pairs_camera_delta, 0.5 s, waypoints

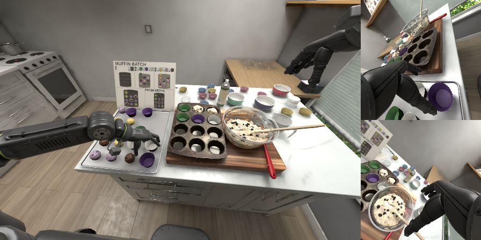R 320 -113 324, 0 72 70, 11 -69 71, 81, tips 13 -10 103, 18 89 104, 3 90 105, -11 90 102, -24 88 86. L -136 119 502, 5 75 65, -85 38 -37, 81, tips 12 9 103, 20 -87 105, 5 -88 105, -9 -34 55, -18 -33 50. Base. Camera 1439, 0 -71 -70

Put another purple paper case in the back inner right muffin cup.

R: position x=+0 y=+0 z=+1 rotation rx=+0.0 ry=+0.1 rz=+0.0 | L: position x=-13 y=+37 z=+10 rotation rx=-1.4 ry=+0.5 rz=+0.0 thumb thumb_x=+0 thumb_y=+0 thumb_z=+0 index index_x=+0 index_y=+0 index_z=+0 middle middle_x=+0 middle_y=+0 middle_z=+0 ring ring_x=+0 ring_y=+0 ring_z=+0 little little_x=+0 little_y=+0 little_z=+0 | base forward=+0 left=+0 turn_left=+0.0
